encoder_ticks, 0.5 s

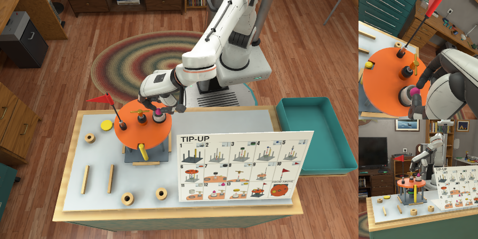R joints 38 20 73 -66 98 56, 477 -481 194, 1 0 -100, -50 -87 0, 6, tips 24 46 155, 25 82 158, 9 64 89, -14 61 80, -31 59 72. Torso joints 386. Camera 920 -484 892, -48 9 -87, 20 98 -1
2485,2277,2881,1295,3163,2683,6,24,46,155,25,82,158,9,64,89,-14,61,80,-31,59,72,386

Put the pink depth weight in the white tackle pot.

2485,2276,2892,1299,3151,2695,0,28,74,140,31,55,140,9,64,89,-15,61,80,-30,58,73,386
